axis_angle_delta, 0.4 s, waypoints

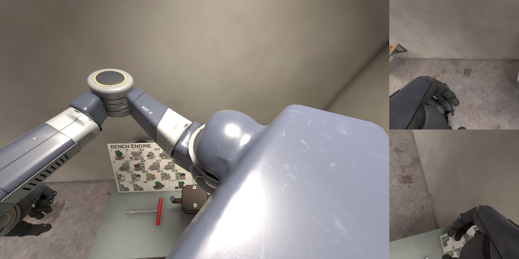R 428 57 403, -6 2 -100, 96 -26 -6, 29, tips 15 25 124, 23 68 126, 6 69 125, -10 41 66, -21 39 59. L 297 436 482, 0 -1 -100, -99 17 0, 35, tips 15 -22 124, 21 -72 126, 4 -72 125, -13 -73 121, -28 -74 110. Base. Head -62 47. Camera 70 -68 793, 32 -60 -73, -89 -46 0

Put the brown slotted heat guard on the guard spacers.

right position: 1.8 -9.6 -1.5; rotation: 0.05 0.22 -0.97 7.7; gripper: 1.8; thumb: 0.1 0.5 -0.1; index: 0.0 -0.4 -0.1; middle: 0.0 -0.3 -0.1; ring: 0.0 0.0 -0.1; little: 0.0 -0.1 -0.1
left position: 0.0 0.0 0.0; rotation: 0.96 -0.21 0.21 0.1; thumb: 0.0 0.0 0.1; index: 0.0 0.0 0.0; middle: 0.0 0.0 0.0; ring: 0.0 0.0 0.0; little: -0.1 0.1 0.0
base: 0.0 0.0 0.0
head: 0.1 0.0
